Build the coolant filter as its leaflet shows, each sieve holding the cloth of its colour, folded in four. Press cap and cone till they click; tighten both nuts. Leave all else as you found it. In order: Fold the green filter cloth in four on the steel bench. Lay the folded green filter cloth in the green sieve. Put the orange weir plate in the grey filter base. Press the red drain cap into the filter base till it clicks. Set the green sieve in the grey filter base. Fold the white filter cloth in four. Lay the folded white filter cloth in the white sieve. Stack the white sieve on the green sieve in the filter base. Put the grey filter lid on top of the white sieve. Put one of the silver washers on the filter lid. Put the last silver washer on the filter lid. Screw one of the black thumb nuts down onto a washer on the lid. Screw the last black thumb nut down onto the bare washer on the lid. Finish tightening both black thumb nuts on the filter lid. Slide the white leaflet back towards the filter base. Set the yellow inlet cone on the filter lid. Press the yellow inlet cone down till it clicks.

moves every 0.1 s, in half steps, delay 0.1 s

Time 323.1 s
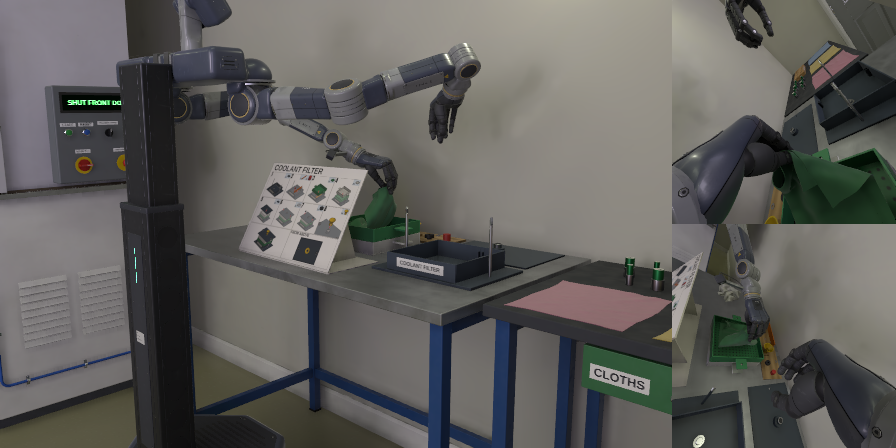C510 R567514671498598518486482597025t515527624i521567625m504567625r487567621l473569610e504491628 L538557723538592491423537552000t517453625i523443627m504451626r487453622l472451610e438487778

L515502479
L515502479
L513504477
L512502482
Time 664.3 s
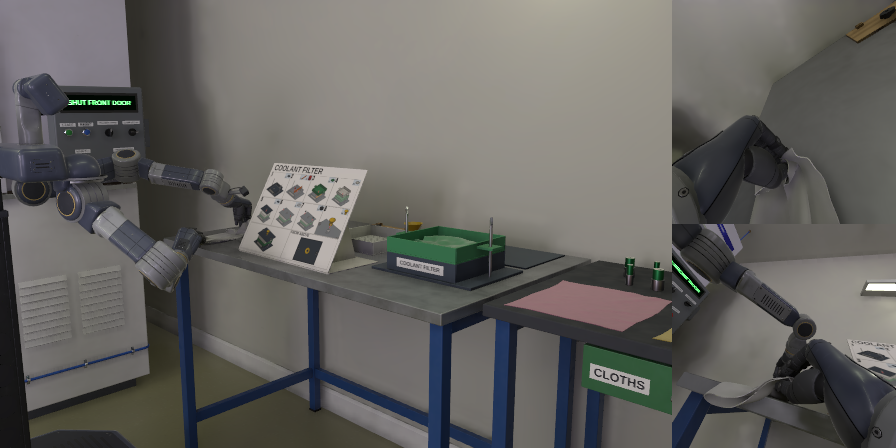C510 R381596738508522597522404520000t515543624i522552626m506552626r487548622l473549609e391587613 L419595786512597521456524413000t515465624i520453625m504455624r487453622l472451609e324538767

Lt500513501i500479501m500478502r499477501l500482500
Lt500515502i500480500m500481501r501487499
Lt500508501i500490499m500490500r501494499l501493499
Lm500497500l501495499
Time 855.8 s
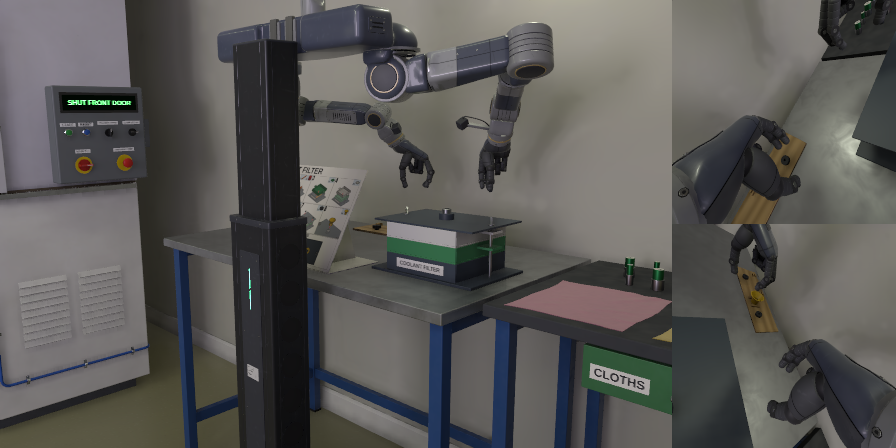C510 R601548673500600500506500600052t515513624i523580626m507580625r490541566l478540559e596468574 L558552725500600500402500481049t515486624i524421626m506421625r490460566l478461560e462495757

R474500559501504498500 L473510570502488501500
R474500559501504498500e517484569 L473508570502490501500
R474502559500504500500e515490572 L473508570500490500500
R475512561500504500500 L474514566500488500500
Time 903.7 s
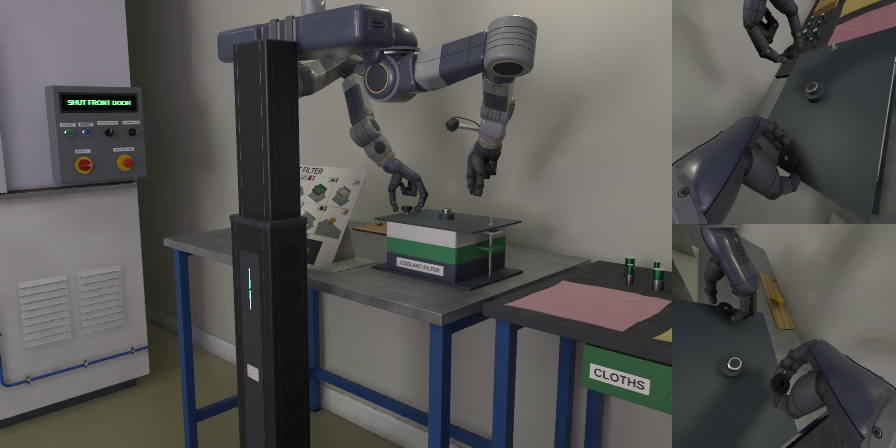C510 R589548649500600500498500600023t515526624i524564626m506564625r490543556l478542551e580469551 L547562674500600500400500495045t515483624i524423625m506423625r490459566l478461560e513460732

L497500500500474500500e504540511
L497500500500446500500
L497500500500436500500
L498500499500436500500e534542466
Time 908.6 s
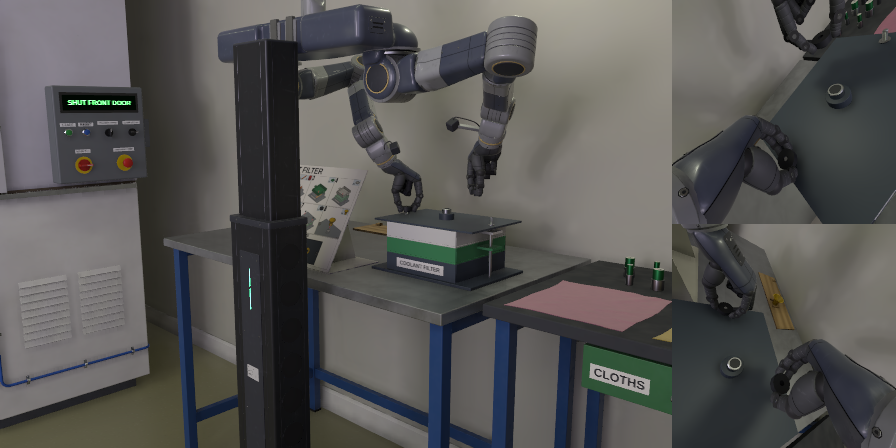C510 R589548649500600500498500600023t515525624i524564626m506564625r490543556l478542551e580469551 L547562674499600500406500466022t516473624i524436625m506436625r490458556l478459551e518469729

L494500501500554500500
L494500501500554500500e459484536
L494500501497552500500
L494500501497552500500
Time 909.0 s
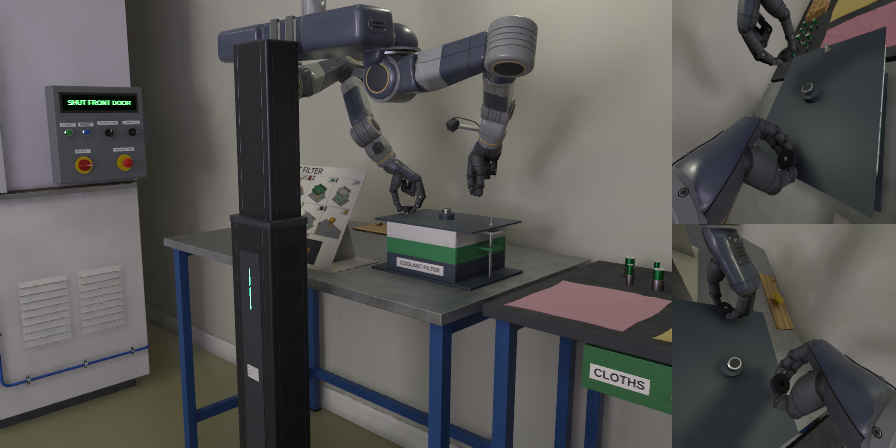C510 R589548649500600500498500600023t515525624i524564626m506564625r490543556l478542551e580469551 L547562674500600500400500506022t516473624i524436625m506435625r490457556l478458551e510463736

L494500501500540500500
L494500501500518500500
hold
hold
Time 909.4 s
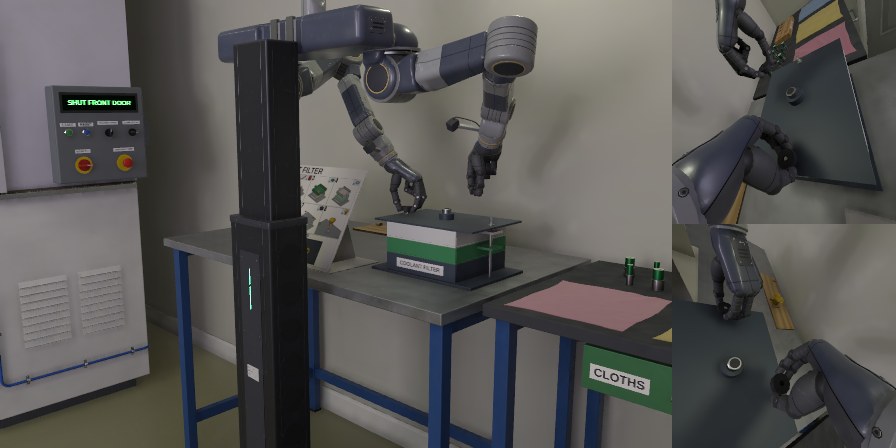C510 R589548649500600500498500600023t515525624i524564626m506564625r490543556l478542551e580469551 L547562674500600500405500530022t515473624i524435625m506435625r490457556l478458551e506459739

hold
L496500502500522500500
L496500502500546500500
L496500502500554500500
L496500502499554502500
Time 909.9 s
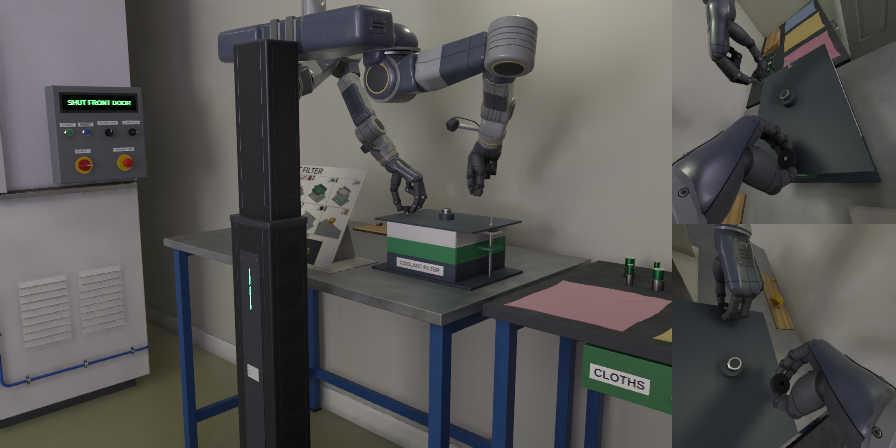C510 R589548649500600500498500600023t515525624i524564626m506564625r490543556l478542551e580469551 L547562674500600500411500546022t515473624i524435625m506435625r490457556l478458551e504456739

L496500502499554502500
L496500502500554500500
L496500502500556500500
L496500502500556500500e516496482
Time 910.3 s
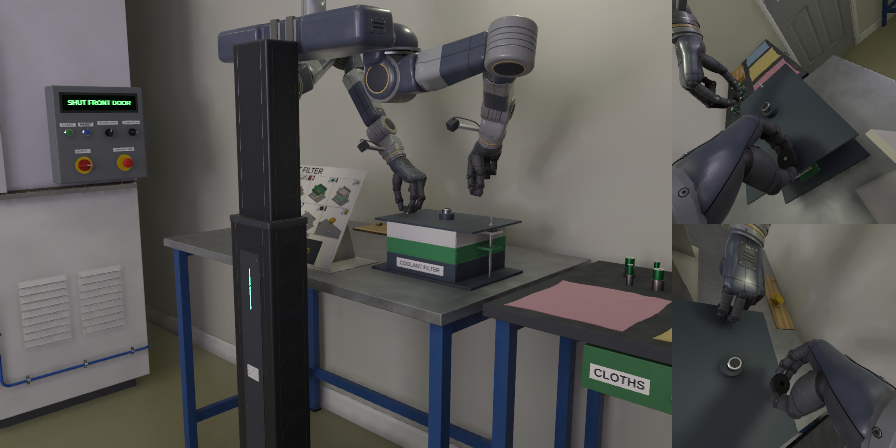C510 R589548648500600500498500600023t515525624i524564626m506564625r490543556l478542551e580469551 L547562674500600500438500578022t515473624i524435625m506435625r490457556l478458551e505450735

L496500502500554500500
L496500502499554502500e510522503
L497500500500556500500e507538513
L496500502500554500500e508544516
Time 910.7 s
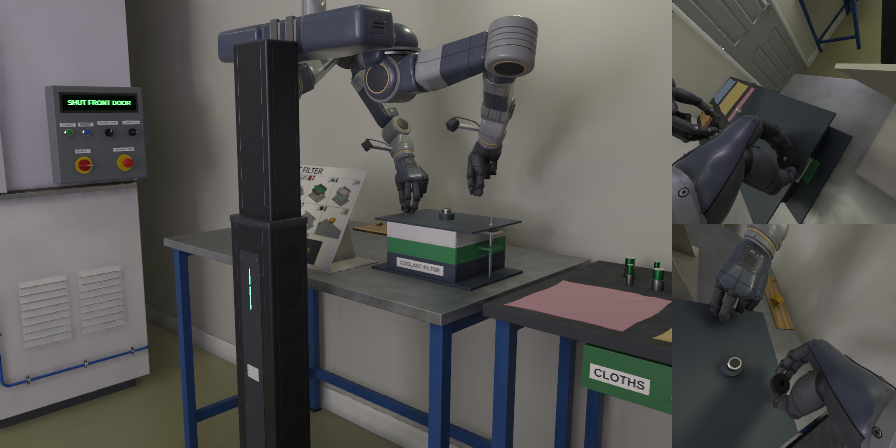C510 R589548648500600500498500600023t515525624i524564626m506564625r490543556l478542551e580469551 L547562674500600500476500597022t514473624i524436625m506435626r490457556l478458551e508451733

L496500502500554500500e509550515
L497500500500550500500t503475491m500516493e509550512
L499500502500530500500
L498500503500510500500
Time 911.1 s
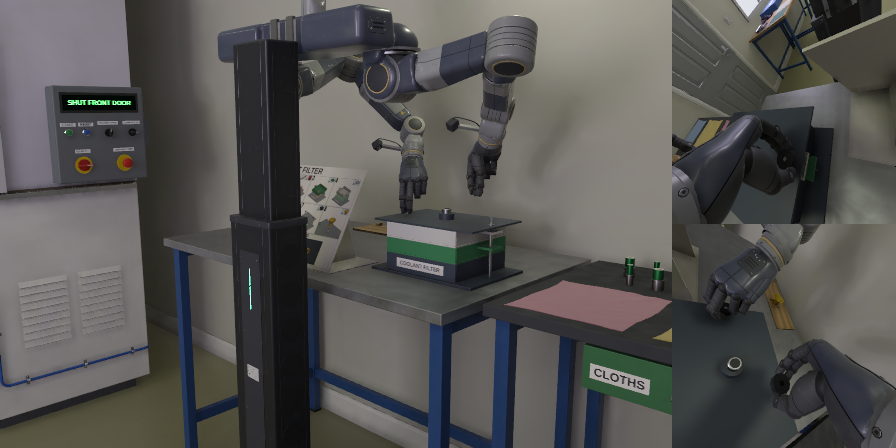C510 R589548649500600500498500600023t515525624i524564626m506564625r490543556l478542551e580469551 L547563674500600499516501599022t514473624i524436625m506435626r490457556l478458551e509461736

hold
hold
L498500503500522500500
L496500502500546500500
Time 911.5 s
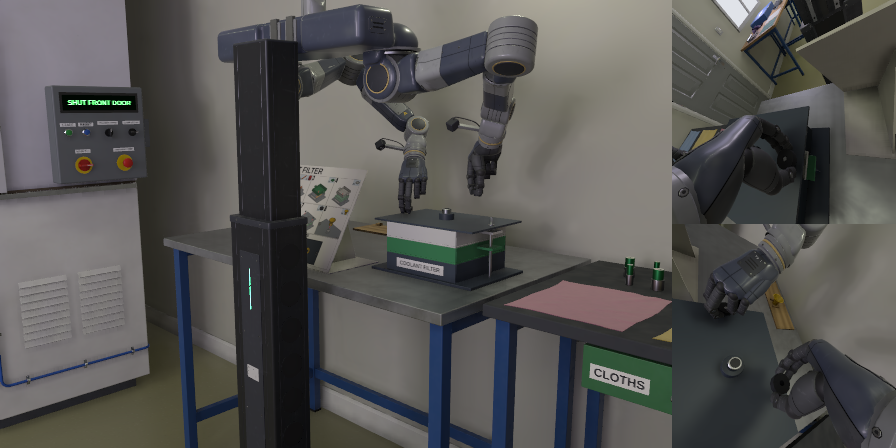C510 R589548648500600500498500600023t515525624i524564626m506564625r490543556l478542551e580469551 L547563674500600499521501598022t514473624i524436625m507435625r490457556l478458551e510462736

L497500500502554501500t504475492
L497500500502556501500
L497500500500556500500e524532478
L496500502500554500500
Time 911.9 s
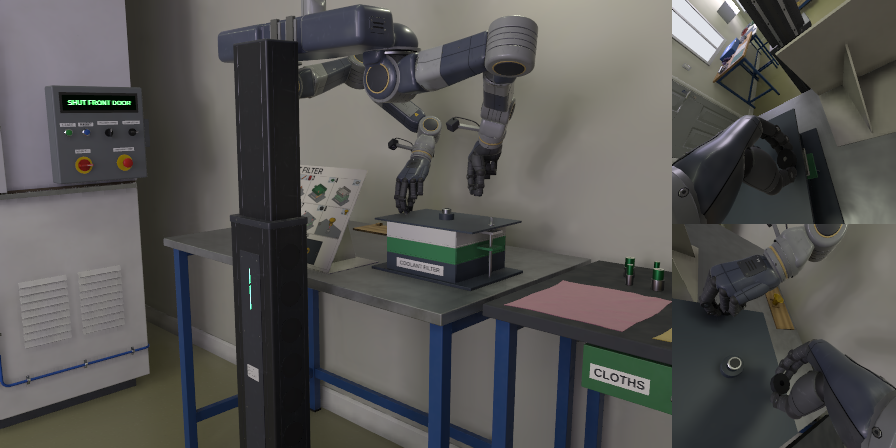C510 R589548648500600500498500600023t515525624i524564626m506564625r490543556l478542551e580469552 L547563674499600500557501582022t515473624i524436625m507435625r490457556l478458551e516466730

L498500503500554500500
L498500503501556498500
L496500502501556498500t505474491
L499500502500554500500
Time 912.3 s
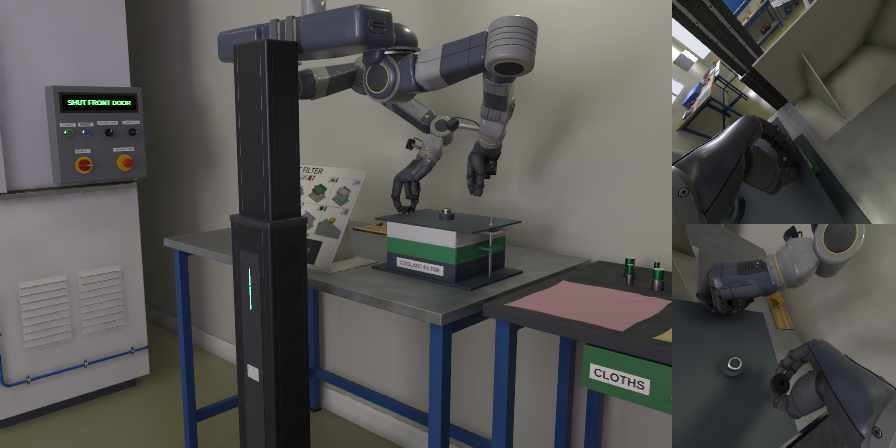C510 R589548648500600500498500600023t515525624i524564626m506564625r490543556l478542551e580469552 L547563674500600500585501552022t515473624i524436625m507435625r490457556l478458551e522470724

L498500503500554500500
L498500503501556498500
L498500503501556498500
L498500503500552500500
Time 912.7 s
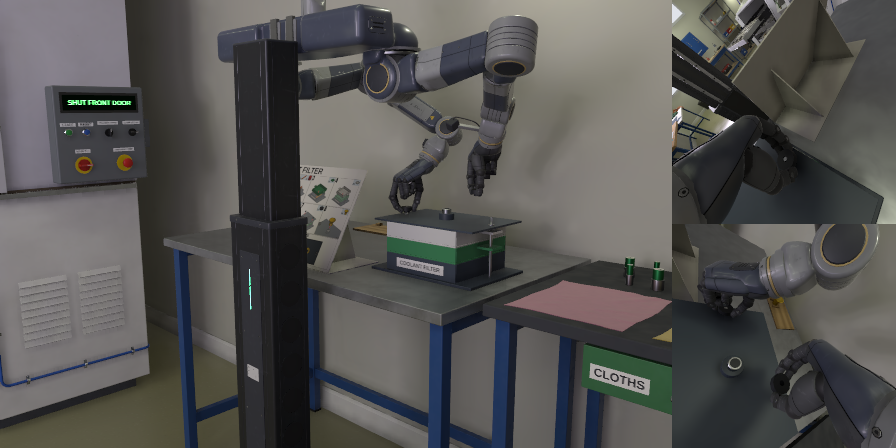C510 R589548648500600500498500600023t515525624i524564626m506564625r490543556l478542551e580469552 L547563674500600500599500512022t516473624i524436625m507436625r490457556l478458551e526471716

L499500502500532500500
hold
hold
Lt502479494i498509497m499511495
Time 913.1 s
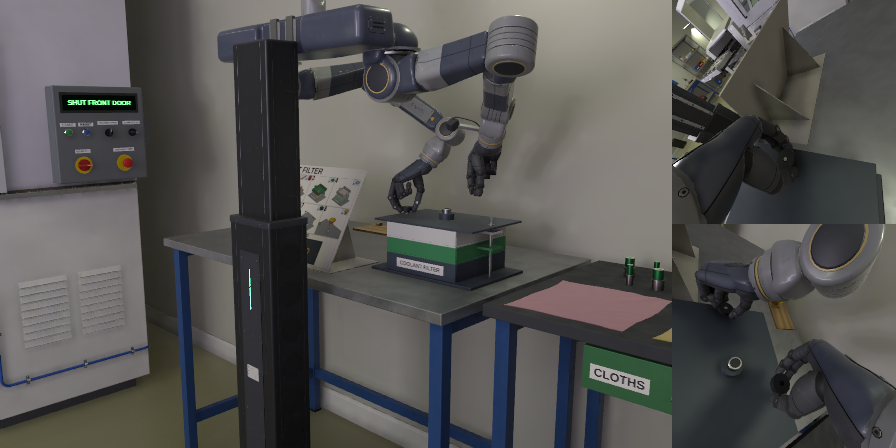C510 R589548648500600500498500600023t515525624i524564626m506564625r490543556l478542551e580469552 L547563674499600500599501487022t517473624i524436625m507436625r490457556l478458551e528471712

Lt501493498i499503499m499504498
Lt500501500i500499500m500499500
Lt500502500i500498500m501498500
Lt501503500i500497500m501497500
Lt501504500i500496500m500496500
